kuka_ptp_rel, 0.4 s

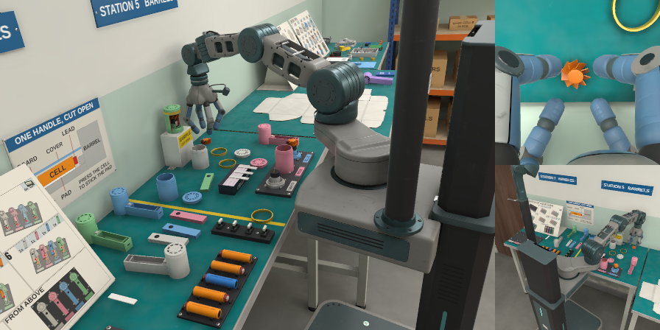R joints 43 -34 62 46 0 73 -66, 701 -201 64, -2 0 -100, 56 83 -1, 50, tips 0 -35 157, 35 0 157, 0 34 157, -35 0 157. Torso joints 573. Base. Camera -200 849 592, 51 -73 -45, -84 -54 -8

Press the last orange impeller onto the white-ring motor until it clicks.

PTP_REL {A1 -2.15, A2 2.53, A3 1.59, A4 -2.69, A5 0.08, A6 1.12, A7 -0.46}
GRIP(49.8)
